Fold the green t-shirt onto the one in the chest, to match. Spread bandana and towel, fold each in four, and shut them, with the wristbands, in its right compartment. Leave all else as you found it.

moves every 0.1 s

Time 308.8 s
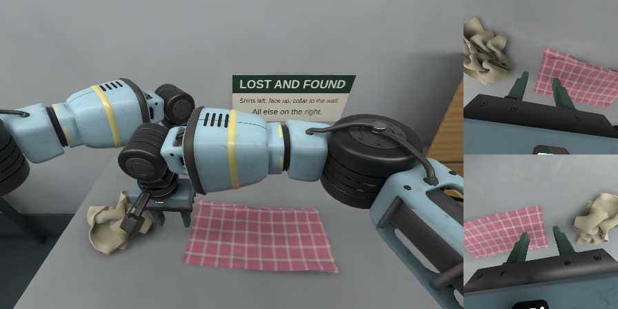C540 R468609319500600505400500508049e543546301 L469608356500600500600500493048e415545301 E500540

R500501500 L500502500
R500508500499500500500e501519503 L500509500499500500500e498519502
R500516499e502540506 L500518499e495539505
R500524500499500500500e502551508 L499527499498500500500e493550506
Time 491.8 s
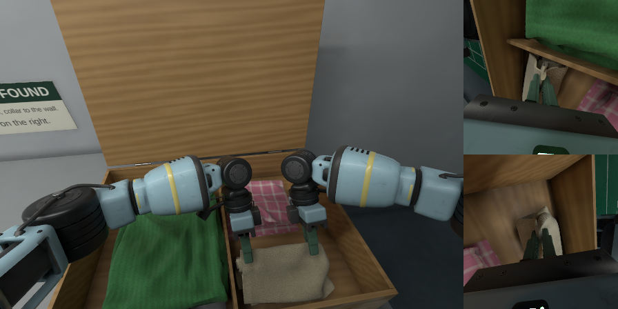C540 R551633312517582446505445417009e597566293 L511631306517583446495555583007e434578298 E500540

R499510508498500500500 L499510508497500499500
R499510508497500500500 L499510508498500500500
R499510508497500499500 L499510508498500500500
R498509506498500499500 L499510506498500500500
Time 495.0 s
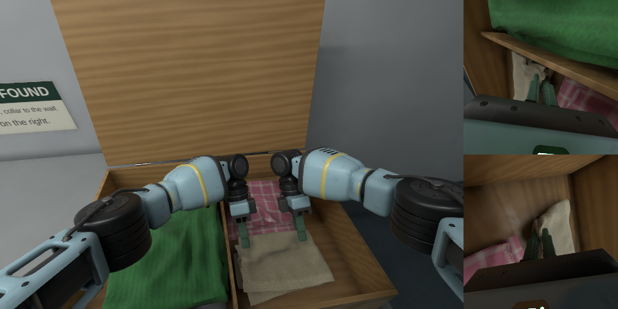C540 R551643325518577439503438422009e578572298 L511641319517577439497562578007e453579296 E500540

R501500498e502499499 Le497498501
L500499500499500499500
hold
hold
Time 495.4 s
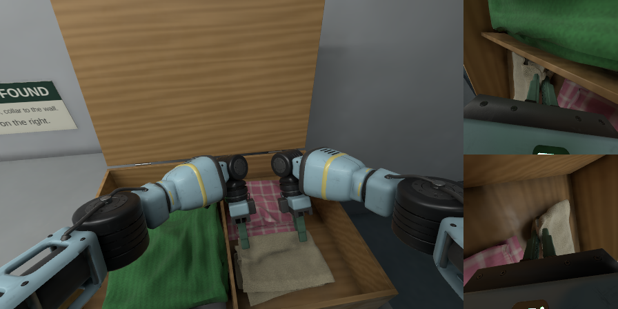C540 R551643325518577439503438422009e579572298 L510641319518577439497563578007e452579296 E500540

hold
hold
hold
L501500499
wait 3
R500500500500500500510 L500499500500500500508
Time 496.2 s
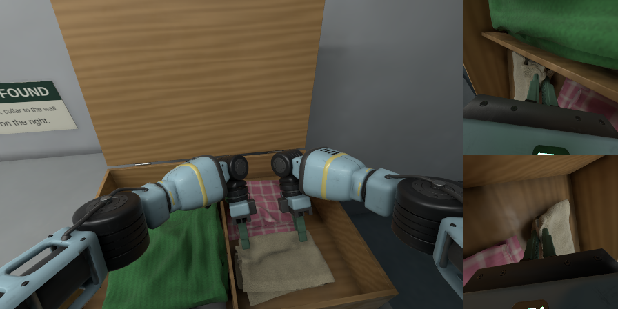C540 R551643325518577439503438422009e579572298 L511641319518577439497563578007e452579296 E500540

R500499500500500500520 L500499500500500500521
R500498500501500500500 L499498500501500500500
R500498501 L499498500
R500498501 L499498501501499500500
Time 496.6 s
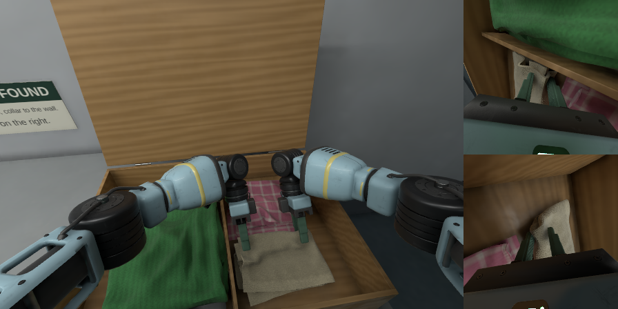C540 R551642325518578440503439421029e579571298 L510641319518578440497562579028e450578297 E500540

R500498502501500500500 L500498502501499501503
R499495504503499501500 L499495505504500501500
R499492507506499501500 L500492507506500501500
R499490508507499501503 L499491508507499502500
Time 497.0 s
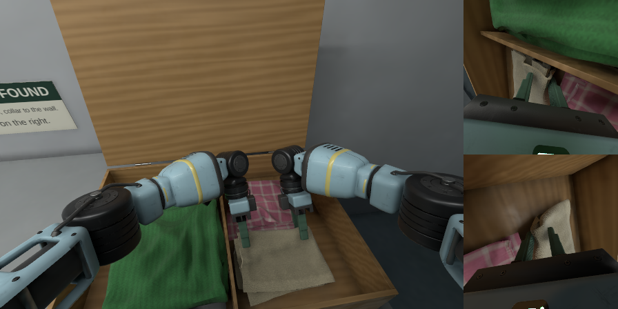C540 R550640327518581444505443418029e581569298 L510638321517581444496557582031e448577298 E500540

R499491508507499502500 L498491508507499502500
R499491508507500502497 L498490509507499501500
R499490508507500502500 L499490509507499501500
R498490508507499502500 L499490509507499501500
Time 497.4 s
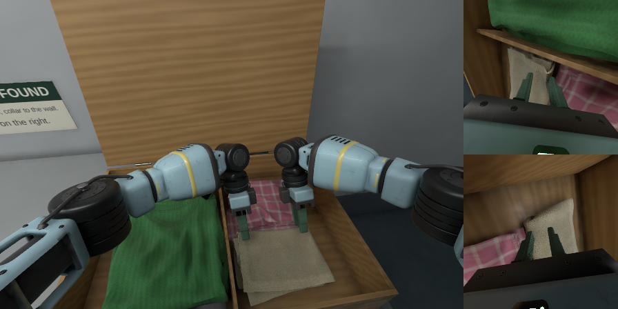C540 R550636331516587453507452413029e585566298 L510634325516587454493548588031e444574300 E500540

R499489508508499502515 L499489507508499502513
R501483503510499503500 L498483503509499503500
R503477499512499504500 L498476499511499504500e482481506
R504473497512499504500e530480490 L498473496512499504500e482478505
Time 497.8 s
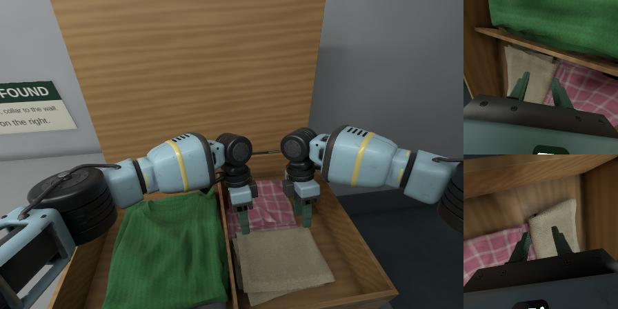C540 R550628332513594467510466406044e594560295 L509627326513593467490535593044e438568302 E500540

R504473496512499504500 L498473496513499504500
R503473497512499504500 L498473496513499504500
R503473496512499504500 L498473496512499504500
R504472497512499505500 L498472497512500504500
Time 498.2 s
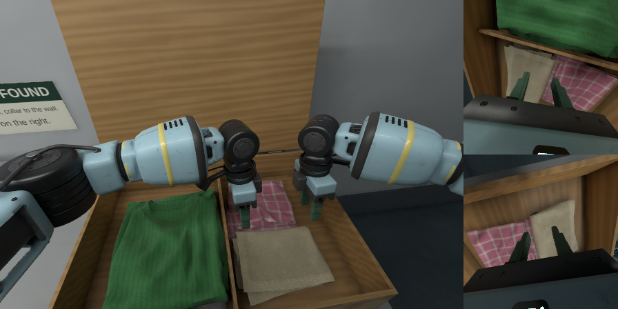C540 R551616331508599486513485402044e606554291 L508615325508599486487515598044e432559303 E500540

R504474497511499504500 L498474497511500504500
R502485498507500502500 L499484497507499503500
hold
hold
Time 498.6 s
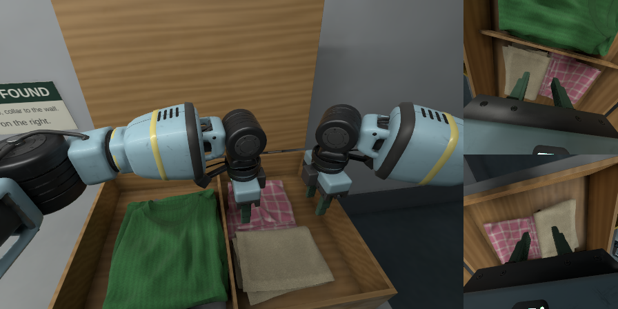C540 R552609330504600497514497401044e612551287 L507608324504600498486503599044e430554304 E500540

R500500501
hold
hold
L500500500
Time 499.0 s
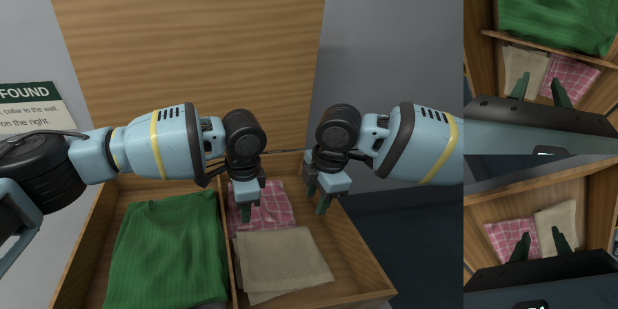C540 R552609330504600497514496401044e612551287 L507608324504600497486503599044e431554304 E500540

hold
hold
B496499500
B484495500
R501499498 B469491499
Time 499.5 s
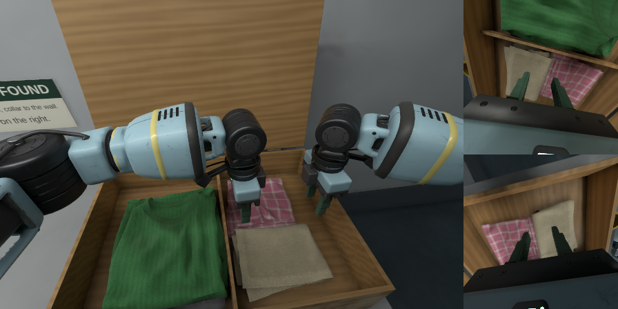C541 R553609330504600496514495401044e612550287 L508608323504600496486504599044e431554304 E500540

B458488499
B457488499
B465490499
B480494499
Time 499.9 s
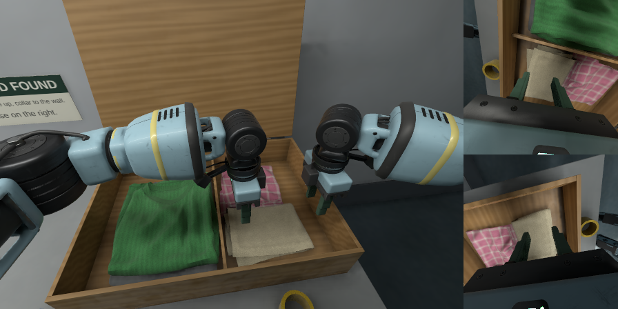C540 R552609331504600497514497401044e611551290 L507607324504600498486503599044e430554307 E500540

hold
hold
hold
R500500499
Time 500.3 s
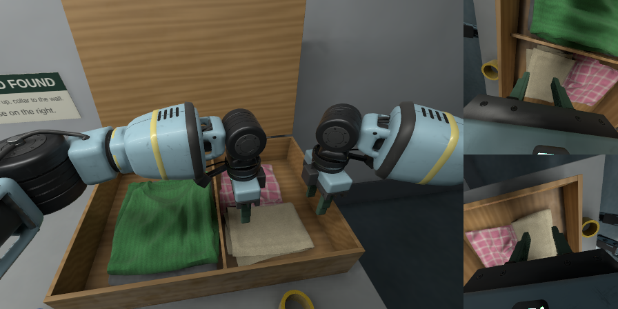C540 R553609330504600497514496401044e612550286 L507608324504600497486504599044e431554303 E500540

hold
hold
hold
hold
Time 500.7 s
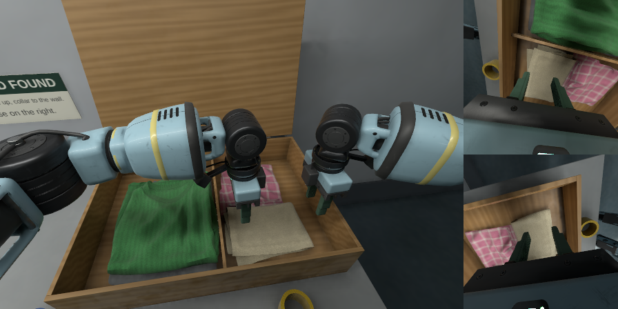C540 R553609330504600497514496401044e612551287 L507608324504600497486503599044e431554304 E500540

hold
hold
R497500489500507500540
R494501478501514501540
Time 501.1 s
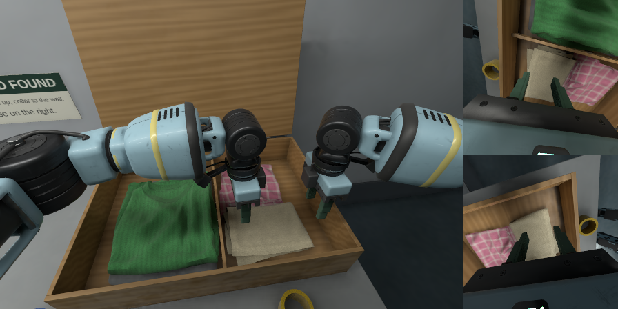C540 R551609327504600497506496400058e612551286 L507608324504600497486503599044e431554304 E500540

R493501473501517501540
R493500473501517501529
R493500474501517501500
R493501474501517501500
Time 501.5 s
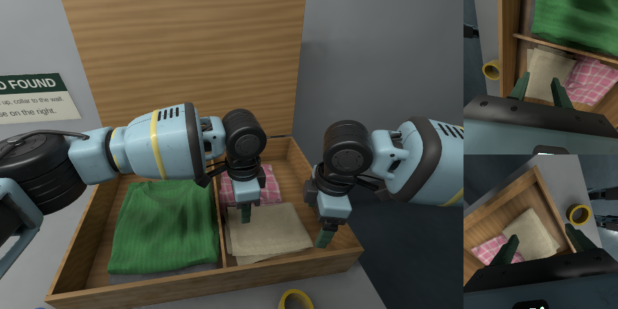C540 R549609317502600498484498401094e616552284 L507608324504600497486503599044e431554304 E500540

R493501474501517501500
R493501474501517501500e503499497
R493500474500517500500
R493500474500517501500
